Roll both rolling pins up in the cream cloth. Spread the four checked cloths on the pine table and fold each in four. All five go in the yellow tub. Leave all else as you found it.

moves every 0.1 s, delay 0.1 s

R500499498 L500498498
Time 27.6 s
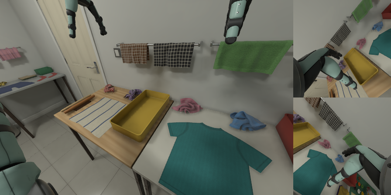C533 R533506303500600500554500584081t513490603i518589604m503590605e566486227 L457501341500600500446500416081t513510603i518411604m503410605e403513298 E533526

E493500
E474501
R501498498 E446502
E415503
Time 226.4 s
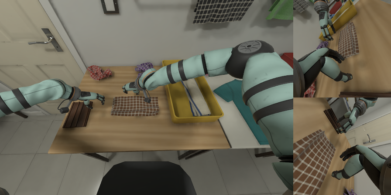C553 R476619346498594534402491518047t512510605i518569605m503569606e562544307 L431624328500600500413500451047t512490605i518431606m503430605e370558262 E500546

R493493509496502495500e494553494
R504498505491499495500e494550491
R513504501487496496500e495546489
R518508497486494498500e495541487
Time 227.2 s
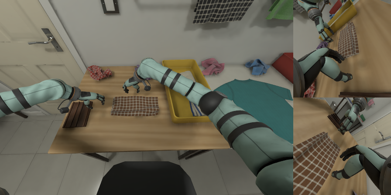C553 R479621348504600508400503507047t512510605i518569605m503569606e558582299 L431624327501600500413500451047t512490605i518431606m503430605e370558262 E500546

R509505495496496502500e498509495
R504501497e498503498
hold
hold
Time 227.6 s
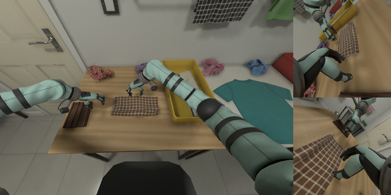C553 R483624346500600500400500500047t512510605i518569605m503569606e557588297 L431624328501600500413500451047t512490605i518431606m503430605e370558262 E500546

L502498499
L509499499500503501500
L523501498499508501500e508520512
L539502497498514500500e515534519
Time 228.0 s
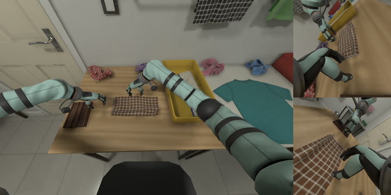C553 R483624346500600500400500501047t512510605i518569605m503569606e557587297 L434624328500600499411499454047t512491605i518431606m503430605e370558263 E500546

L551501496498519500500e524542525
L556498495499521500500e532547526
L555495494501520500500e538548523
L549493494502518499500e540544519
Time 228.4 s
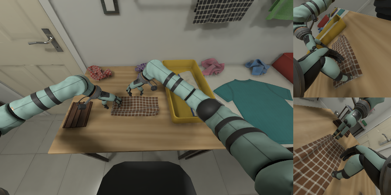C553 R483624346500600500400500501047t512510605i518569605m503569606e557587296 L456625325499600497402499481047t512491605i518431606m503430605e380576272 E500546

L539493495502514499500e536535514
L526494496502510500500e528524509
L513496498501505500500e516512505
hold
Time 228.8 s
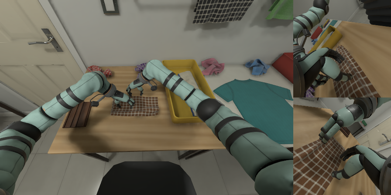C553 R483624346500600500400500501047t512510605i518569605m503569606e557587296 L471623324500600500400500500047t512491605i518431606m503430605e395591278 E500546

hold
L500498499
hold
R501499499 L504500499
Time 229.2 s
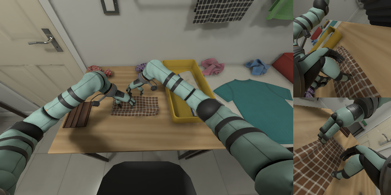C553 R483624346500600500400500501047t512510605i518569605m503569606e557587297 L471623324500600500400500501047t512491605i518431606m503430605e396592278 E500546

R499502498 L511504499
R498506498i500499500 L517508500t500499500i500501500m500501500
R498509498499500500500 L520511500
R498511499 L519513499
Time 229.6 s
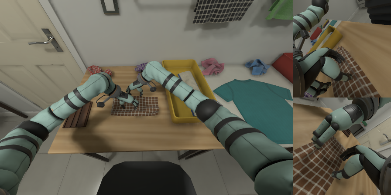C553 R482626345500600500400500500047t512510605i518569605m503569606e556588296 L475625324500600500400500501047t512490605i518431606m503430605e399594280 E500546

R498513499 L512514499
R500513498 L505514499
R500511498 L502513499
R500510499 L501510499
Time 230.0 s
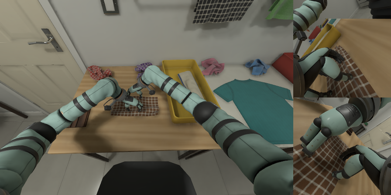C553 R481633345500600499400500501046t512510605i518568605m503569606e554590295 L481633324500600499400500501046t512490605i518432606m503431605e404597280 E500546

R501508499 L500508499
R501505499 L500505499
R501502499 L501502499
L501500499
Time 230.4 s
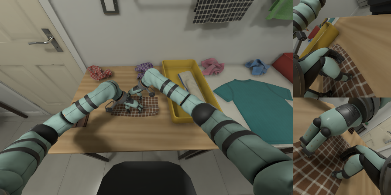C553 R481636345500600499400500500046t512510605i518568605m504569605e553591294 L481636324500600500400500501046t512490605i518432606m503431605e404599278 E500546

R501500499
hold
Rt501501500 Lt501500500
Rm500499500 Li500499500
hold
Ri500501500 L500500499
Rt500502500i500499500 Lt500498500i500501500
Rt501509500i500494500m500497500 L501501499t501491500i500506500m500503500
Rt501516498i499490499m500495499 Lt501485498i500510499m500505499
Rt501518497i499488498m500493499 Lt501482497i500512498m500506499
